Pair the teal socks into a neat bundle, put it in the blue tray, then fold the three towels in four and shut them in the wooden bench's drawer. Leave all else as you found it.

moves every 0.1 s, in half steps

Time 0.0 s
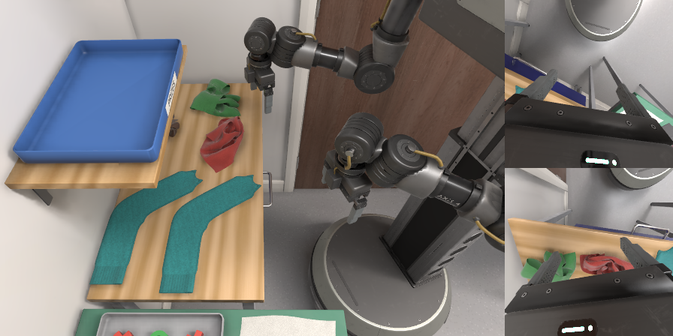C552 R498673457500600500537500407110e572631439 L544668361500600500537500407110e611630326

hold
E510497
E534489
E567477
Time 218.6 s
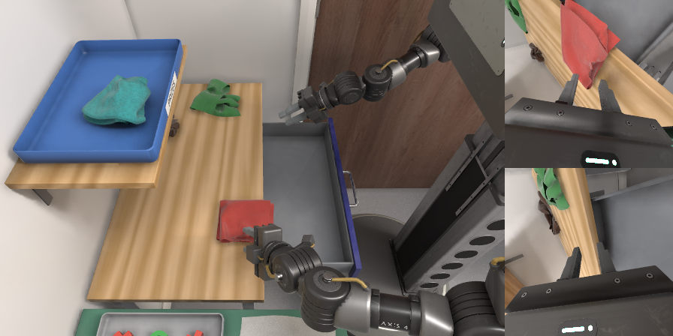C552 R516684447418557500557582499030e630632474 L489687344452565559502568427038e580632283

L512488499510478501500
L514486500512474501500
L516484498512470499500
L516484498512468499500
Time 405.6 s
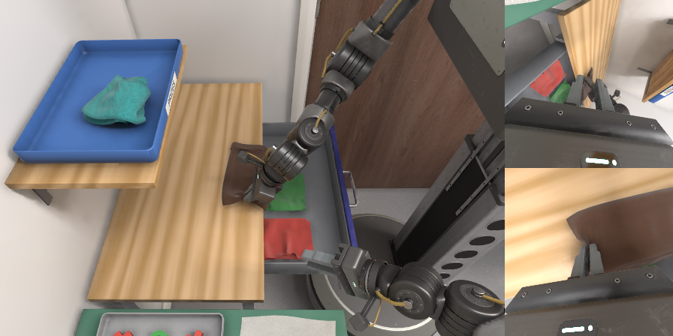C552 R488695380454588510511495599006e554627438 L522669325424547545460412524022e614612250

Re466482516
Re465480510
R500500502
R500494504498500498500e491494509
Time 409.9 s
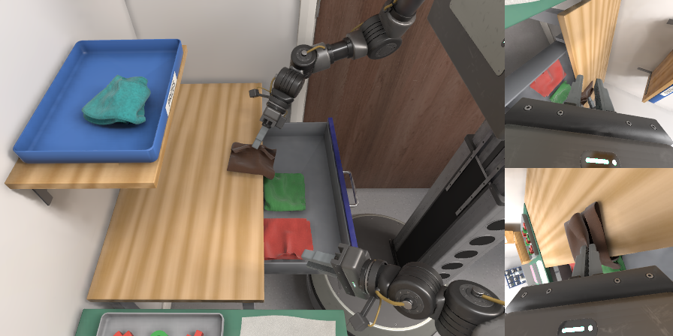C552 R493691424453568445510567574003e585633480 L522669325424547545460412524022e614612250

R500496496498500500519
R499492492
R499490490500500500519
R499490488
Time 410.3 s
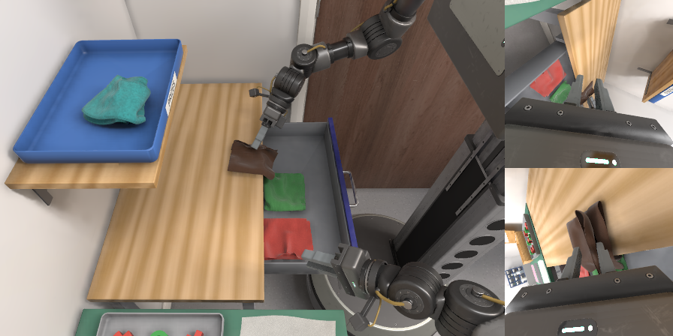C552 R493690423452568444510567574033e585633479 L522669325424547545460412524022e614612250

R499490488500500500511
R499490490
R499494492
hold
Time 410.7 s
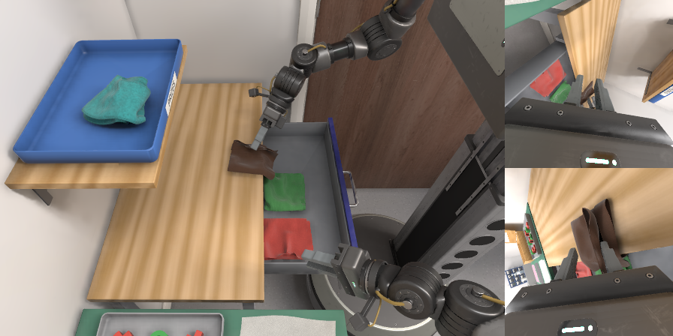C552 R493688420452568444510567574044e585633479 L522669325424547545460412524022e614612250

hold
hold
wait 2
R498500504506500499500e500502496
R499500508512500499500e498502496
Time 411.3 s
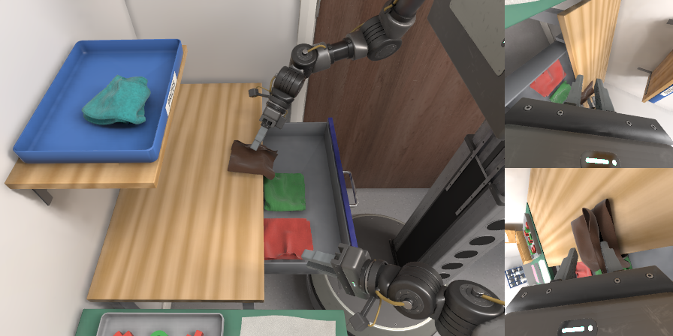C552 R493688421453569445510566575044e585633478 L522669325424547545460412524022e614612250

R497500512518500500500
R498502518520500500500
R498504520520500500500
R496504521520500500500
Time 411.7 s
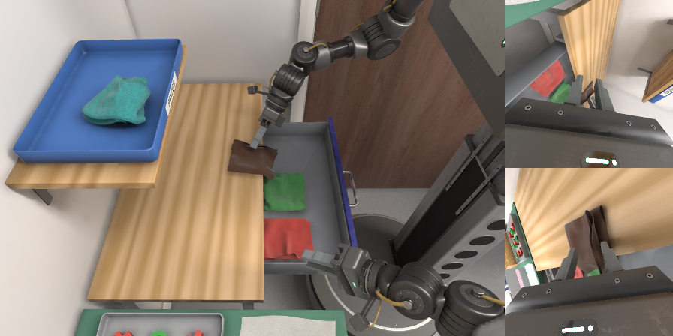C552 R492689424453575454510556582044e584633479 L522669325424547545460412524022e614612250

R496504521522500500500
R496506519524500499500
R494508519522500500500
R494510519522500500500
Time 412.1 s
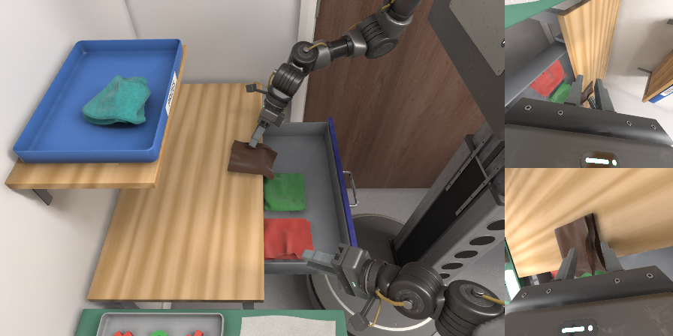C552 R491690428453582468510541591044e582632479 L522669325424547545460412524022e614612250

R496508523520500500500
R499504524516500500500
R499502528510500501500
R501500530
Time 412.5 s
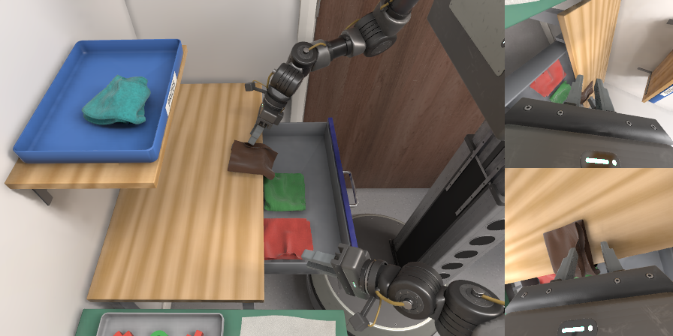C552 R491691433453586478510530595044e581632481 L522669325424547545460412524022e614612250

R502498534e508496515
R502496536e508496515
R501496530
R502498520
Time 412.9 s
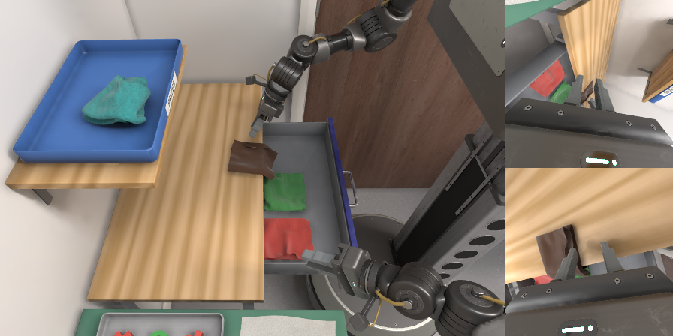C552 R491690440453586478510529595044e583630485 L522669325424547545460412524022e614612250

R501500510
R500500504
hold
hold
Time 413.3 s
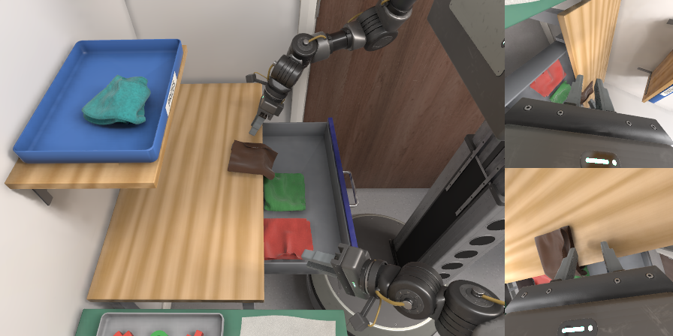C552 R491690442453586478510529595044e583630486 L522669325424547545460412524022e614612250

R504494502496504500500
R511488505492510503503
R521484506489514505500
R527482505487516506504
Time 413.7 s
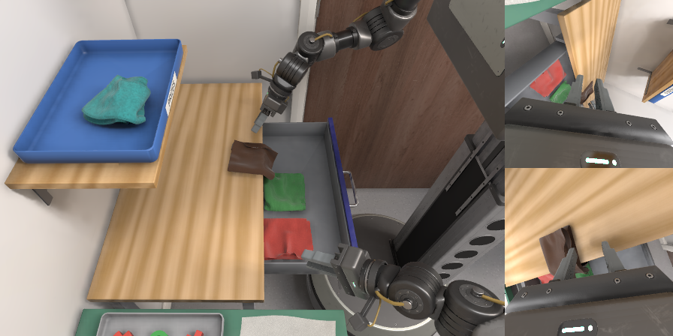C552 R493688442450584477515534593047e588630487 L522669325424547545460412524022e614612250

R529484505485518506500
R531488505485520506500
R530494501485522506500
R532500495483522508503
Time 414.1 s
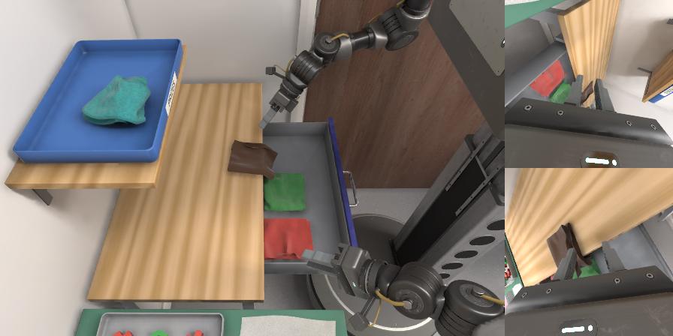C552 R500686443442578476528547584051e599631487 L522669325424547545460412524022e614612250

R537502490481524508500e576510474
R541502487479524510500e579510465
R543504485479526510500
R540504481481526508504
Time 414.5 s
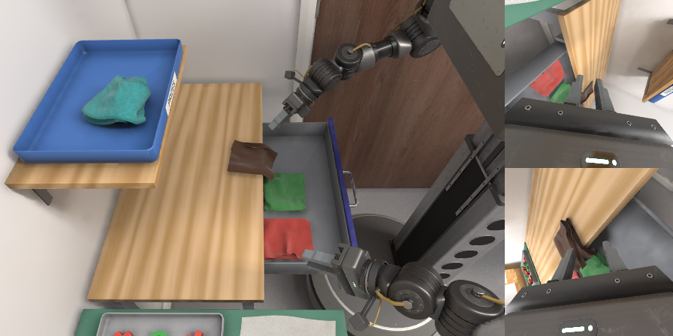C552 R509686440433570476538561569055e615633481 L522669325424547545460412524022e614612250

R538506478479528508500
R532506478479528508500
R524506479481526508500
R518508478481524510503
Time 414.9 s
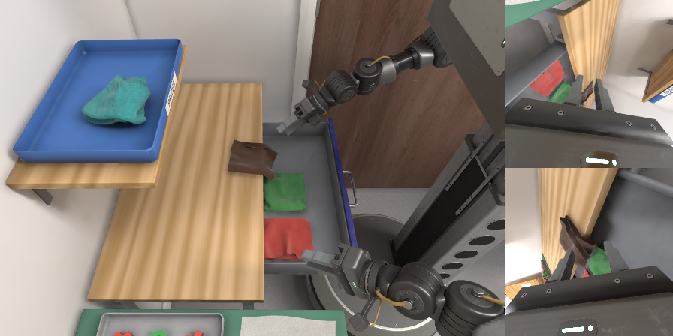C552 R515687435425562480546573551058e628634470 L522669325424547545460412524022e614612250

R511512471481524510500
R506516465481526508500
R503518455481526508500
R502522449481524508503
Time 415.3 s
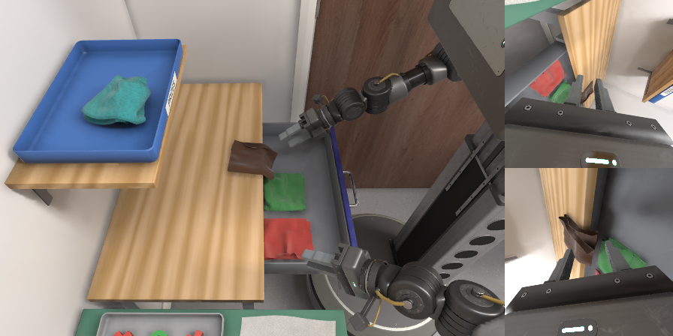C552 R517691427417555486549582531061e633635455 L522669325424547545460412524022e614612250

R502526445481524508500
R502526447481524508500
R503524451483522506500
R501522458485520506504
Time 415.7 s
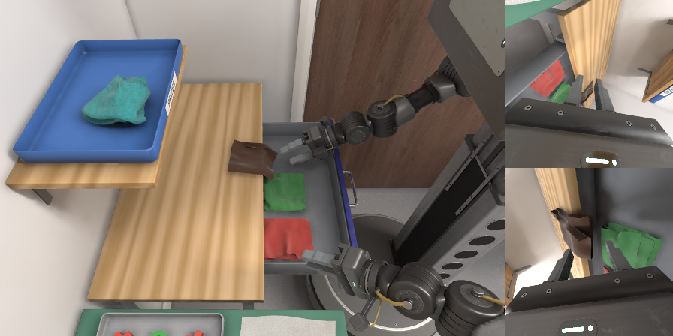C552 R517696417413549493548587511065e633635439 L522669325424547545460412524022e614612250

R500518468487518506500
R502512480489516505500
R501506492492508503500
hold
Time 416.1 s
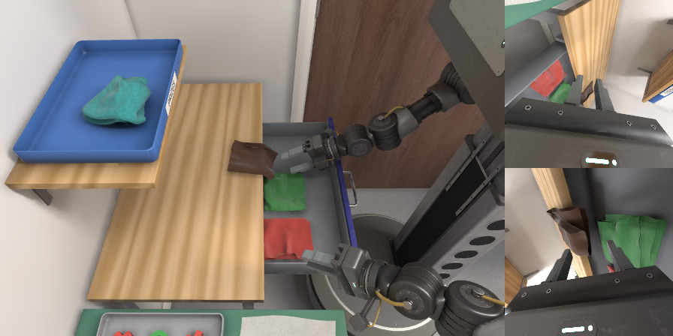C552 R517699413411545498545589501065e631635431 L522669325424547545460412524022e614612250

R500500500
hold
R498500500500500500503
R492502499500502500500e489504505
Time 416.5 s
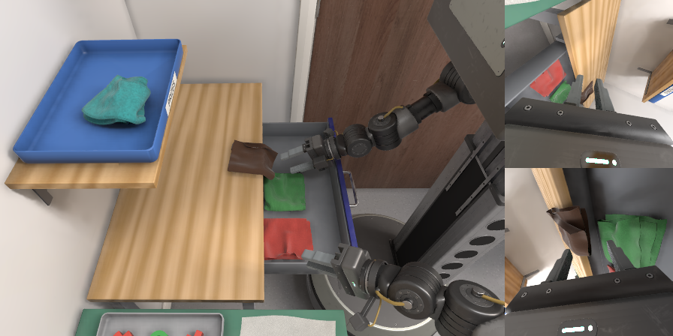C552 R517699413411545498545589501065e631635431 L522669325424547545460412524022e614612250

R482502498500504500505e478506504
R470502497e470508499
R459502494500504500503e461510496
R457504495
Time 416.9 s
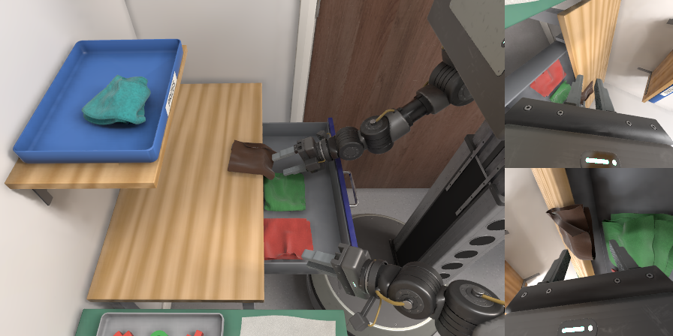C552 R510699412411545500545589499073e625636431 L522669325424547545460412524022e614612250

R459502496
R466500498500502498500
R470500499
R474500501
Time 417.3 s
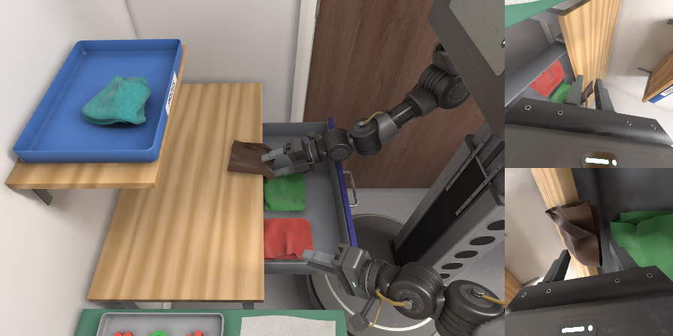C552 R503700411411546501546589499073e617638430 L522669325424547545460412524022e614612250

R474498501500500500503e475506509
R480498500
R486498502500500500494
R496496500
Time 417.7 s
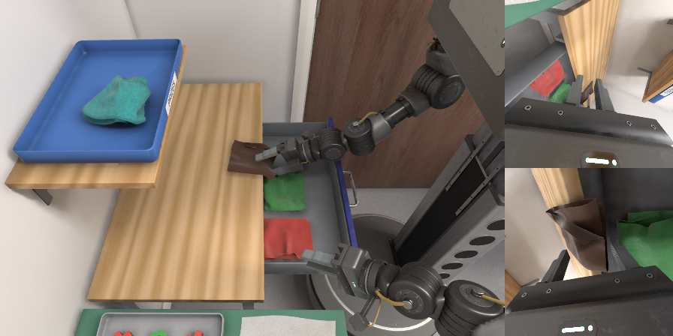C552 R499699412411546501546589499075e613639431 L522669325424547545460412524022e614612250

R500492500500500502483
R502490500
R502490500500500502493
R504488500500500502500
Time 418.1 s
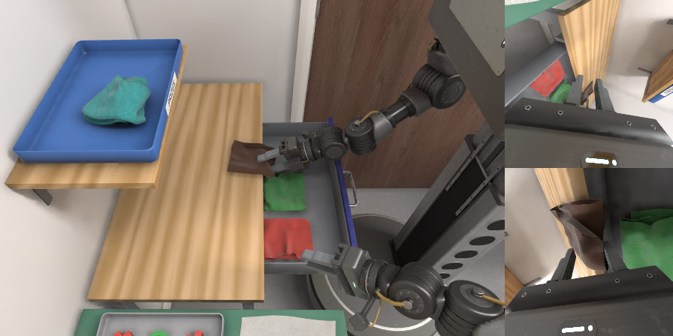C552 R499697411411545501545589499052e614639431 L522669325424547545460412524022e614612250

R504488502500500502492
R504488502500500502500
R502488500500500504492
R502490500
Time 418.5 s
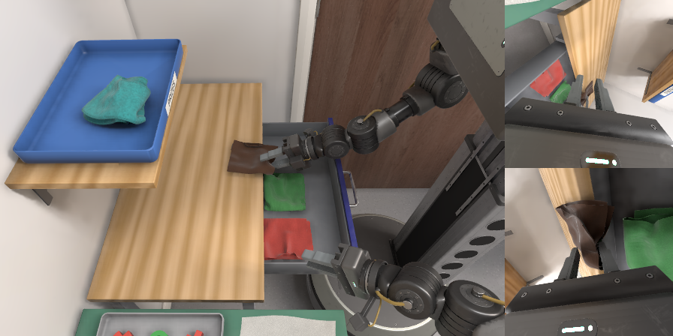C552 R500695411410543501543590499036e616638431 L522669325424547545460412524022e614612250

R500494500
hold
hold
R502498500
R506498499500500502496
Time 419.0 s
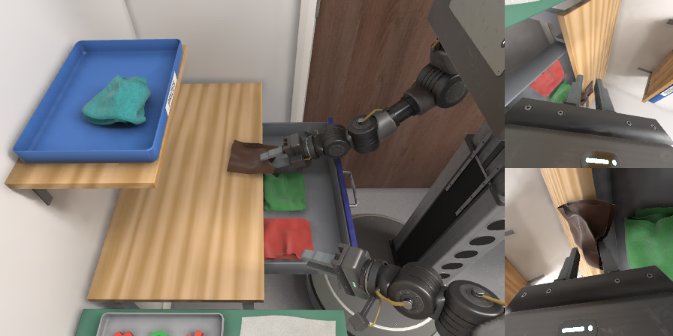C552 R500694411410543501543590499036e617638431 L522669325424547545460412524022e614612250

R510498501
R512498501500500502494
R512498501
R510500499
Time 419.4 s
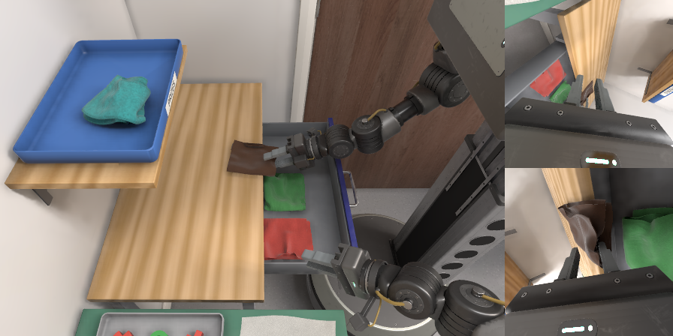C552 R503694411409542501542591499036e619638431 L522669325424547545460412524022e614612250

R508502499
R506504499
R506506501500500502480
R506508501500500502470
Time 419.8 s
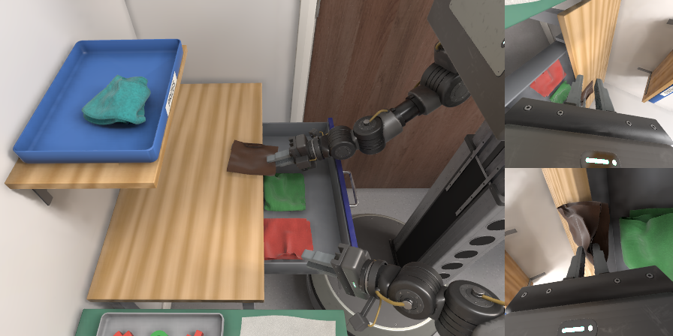C552 R504695411409541501541591500009e620638431 L522669325424547545460412524022e614612250

R506508499
R504506500
R500504500
hold
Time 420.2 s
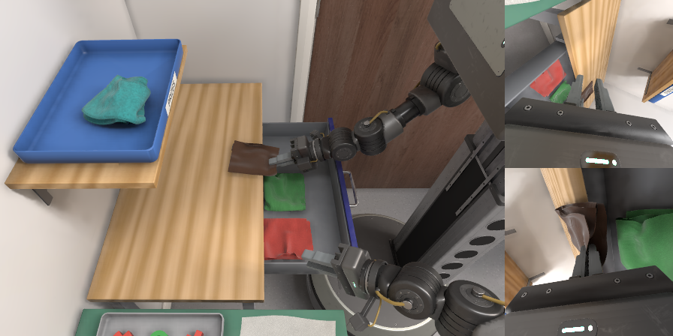C552 R505696411409541501541591500003e620638431 L522669325424547545460412524022e614612250

hold
hold
R500494500498500502500
R498490500
R496488500500500504500
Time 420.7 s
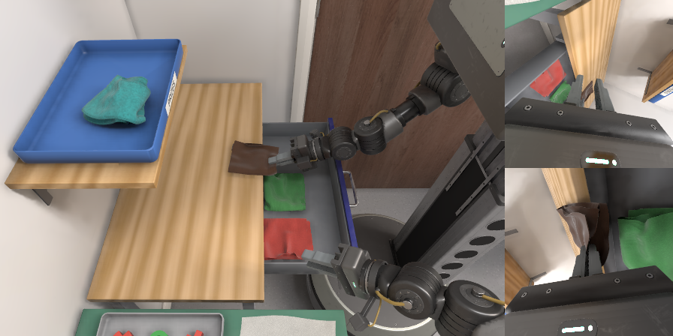C552 R504695411408540501540592499003e620638432 L522669325424547545460412524022e614612250

R494488501501500506500
R492492501
R488498501500500504500
R484500500500500504500
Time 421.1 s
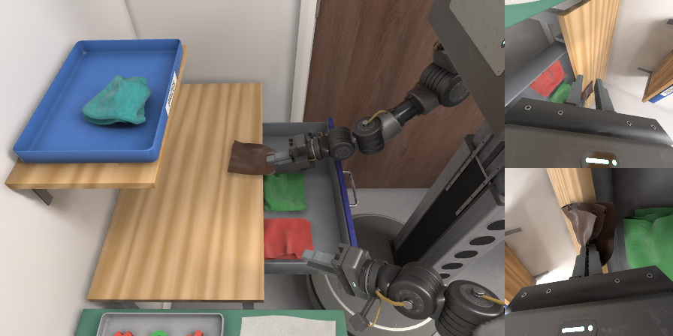C552 R502693412407537501537593499003e619638432 L522669325424547545460412524022e614612250

R482498500
R484498500500500502500
R486500500
R488500499500500502500
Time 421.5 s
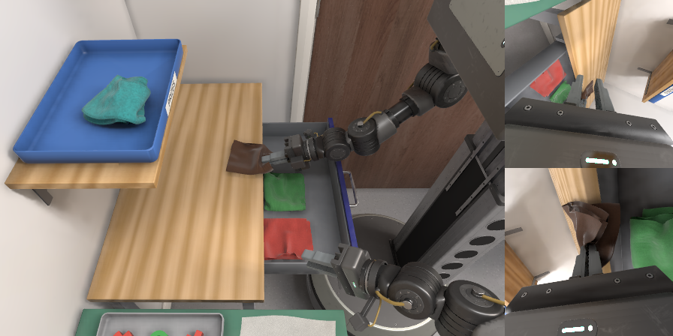C552 R499693411407536501536593499003e616638432 L522669325424547545460412524022e614612250

R490500501
R496500500500500502500
hold
hold
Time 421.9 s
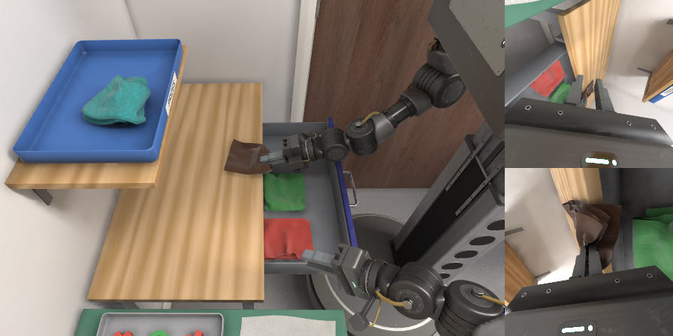C552 R498693411406535501535594499003e614639431 L522669325424547545460412524022e614612250

hold
hold
hold
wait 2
R504500502500500498500
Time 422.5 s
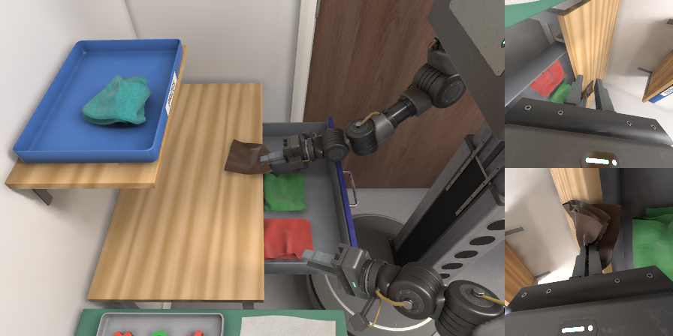C552 R498693411406535501535594499003e615639431 L522669325424547545460412524022e614612250

R508502501
R514504500500500496500
R518506500499500494500
R518506500
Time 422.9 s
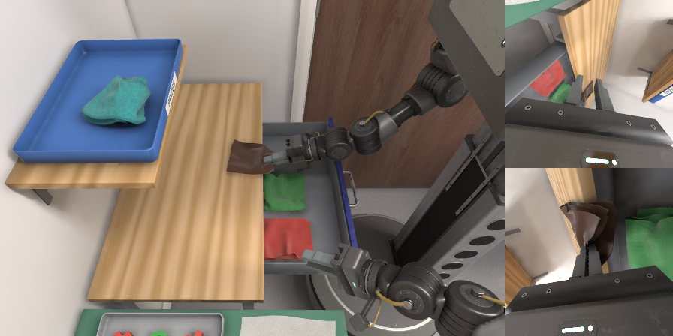C552 R501694411408538501538592499003e617638432 L522669325424547545460412524022e614612250

R514504500500500496512
R510504501
R506504499500500498528
R504504500500500498500
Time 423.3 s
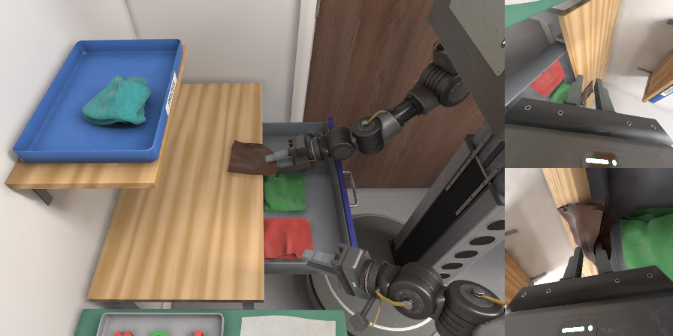C552 R503695411408540501540592499030e619638432 L522669325424547545460412524022e614612250

R504502500500500498522
R502502500
R500502500500500500511
R500504500500500498500
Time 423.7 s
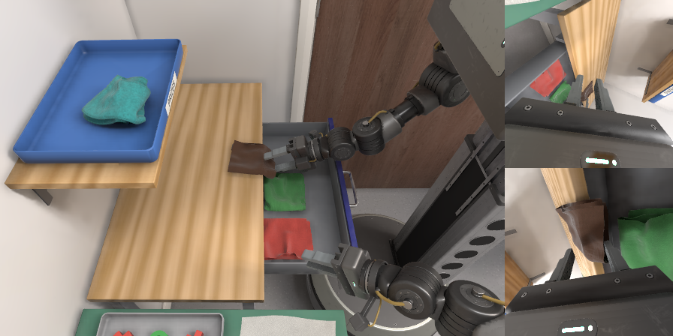C552 R504696411409541501541591499056e619638432 L522669325424547545460412524022e614612250

R500508500500500498509
R500510500
R498512500500500498509
R498512500
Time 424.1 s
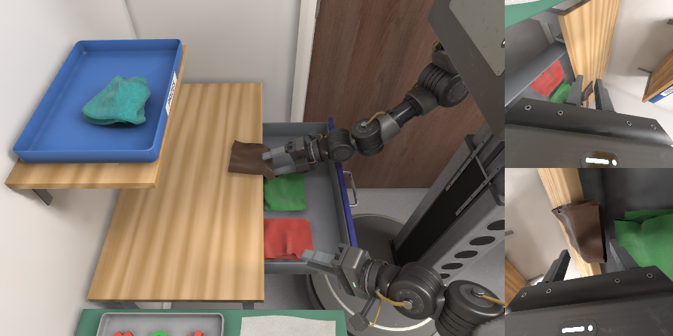C552 R503698411409542501542591499074e618638432 L522669325424547545460412524022e614612250

R498512500500500498510
R498510500
R496508500
R488504501
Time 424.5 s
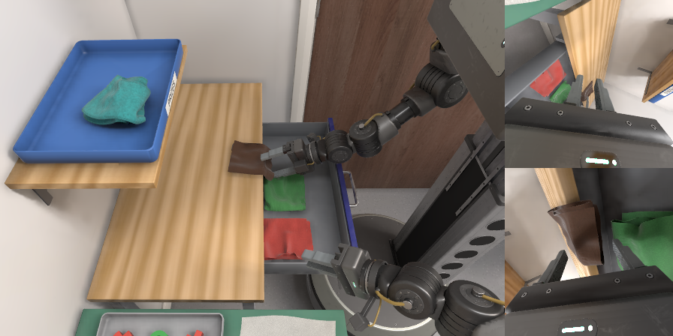C552 R503700411409542501542591499084e616638431 L522669325424547545460412524022e614612250

R480500500500500500504
R472498499
R468500500
R470500501
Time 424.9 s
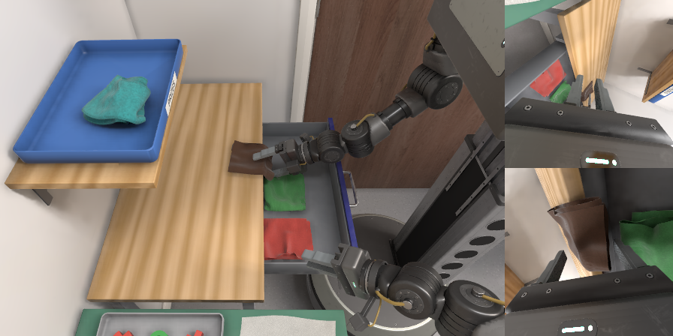C552 R497700411409542501542591499088e611639431 L522669325424547545460412524022e614612250

R478500502
R488498501
R496500500500500500503
hold
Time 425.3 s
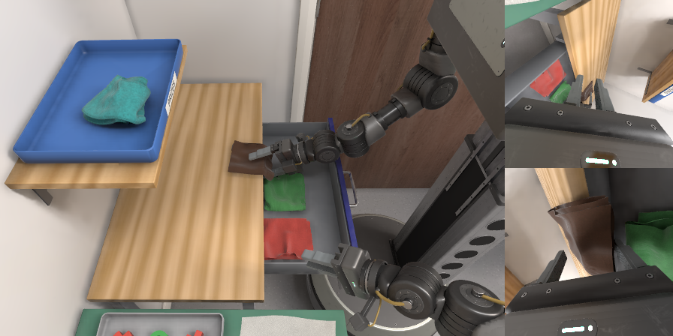C552 R494700411409542501542591499088e608639431 L522669325424547545460412524022e614612250

hold
hold
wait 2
R502496500500500500493
R504494500500500500488
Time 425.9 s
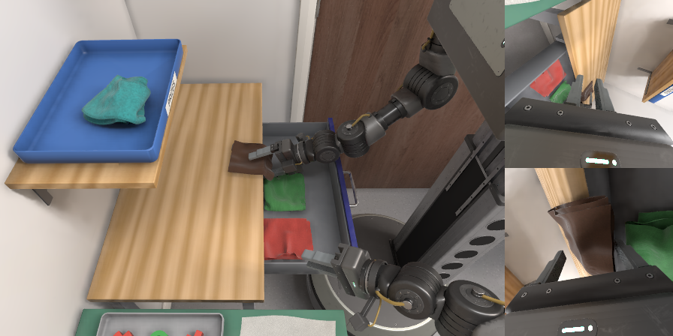C552 R494699411409542501542591499091e609639431 L522669325424547545460412524022e614612250

R506492501
R506490501500500500494
R508492499
R508494499500500500495
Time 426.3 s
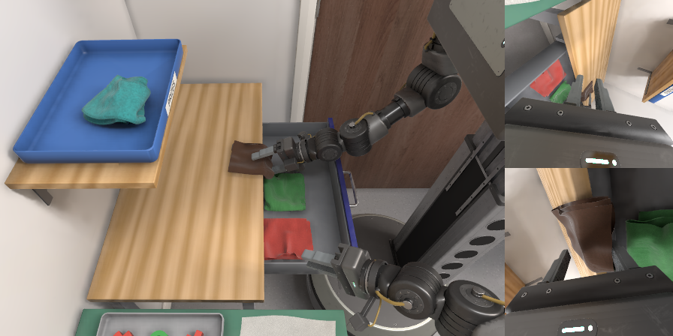C552 R496698411410543501543590499073e611639431 L522669325424547545460412524022e614612250

R510494501
R510494501500500500492
R510492499
R508490499500500502493
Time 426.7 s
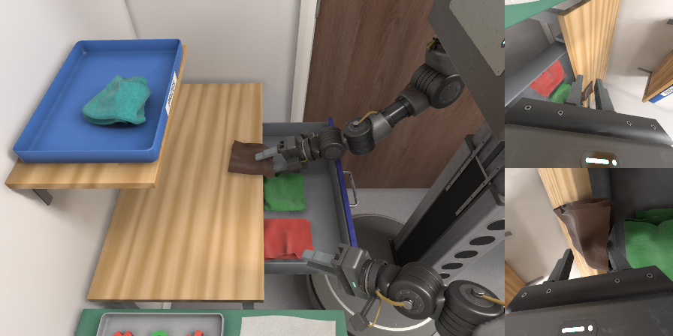C552 R498696411410543501543590499060e613639431 L522669325424547545460412524022e614612250

R506492501
R506492501500500504491
R506490499
R508490499500500502492
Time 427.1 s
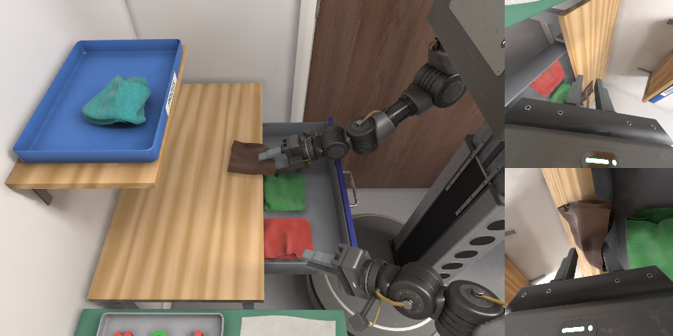C552 R499694411409541501541591499044e615639432 L522669325424547545460412524022e614612250

R506492499500500502500
R504494502
R502496502500500502500
hold
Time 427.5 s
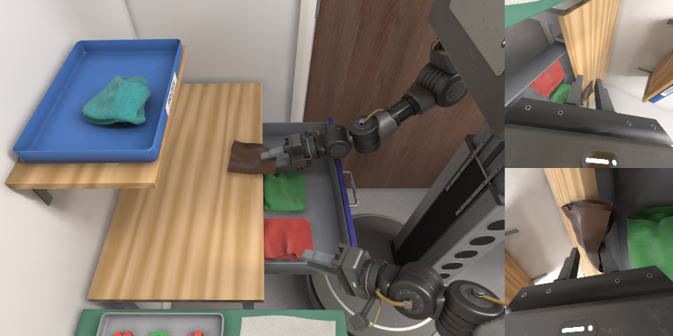C552 R500693411408540501540592499036e617638432 L522669325424547545460412524022e614612250

hold
hold
R500504500500500500488
R502506500500500502476
R504508500
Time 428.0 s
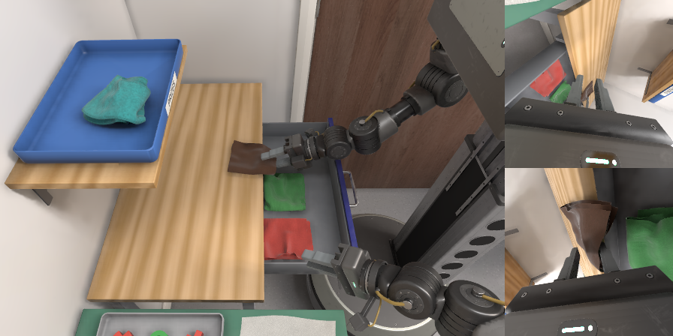C552 R501694411408539501539592499030e617638432 L522669325424547545460412524022e614612250

R506510499500500502469
R506510499
R504508500
hold
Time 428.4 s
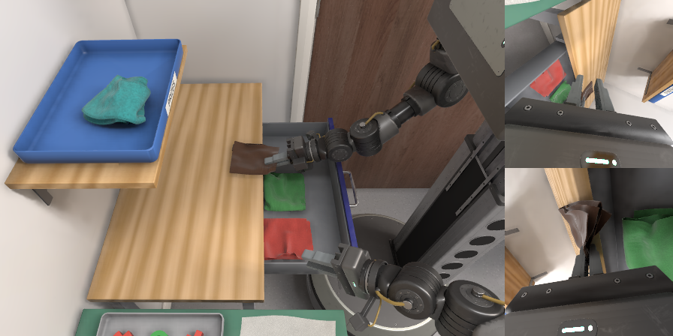C552 R502695411407538501538593499004e617638432 L522669325424547545460412524022e614612250

hold
hold
hold
R507496505500500496500
R511484509499500494500
